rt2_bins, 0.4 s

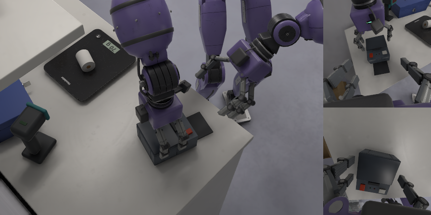R 570 -406 70, 0 0 -100, -95 -32 0, 126. L 527 -264 145, 24 -73 -64, -95 -31 0, 128. Camera 1099 -489 1033, -53 9 -84, 16 99 0

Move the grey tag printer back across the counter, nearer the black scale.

0 128 128 110 128 129 128 4 128 128 128 128 128 128 0
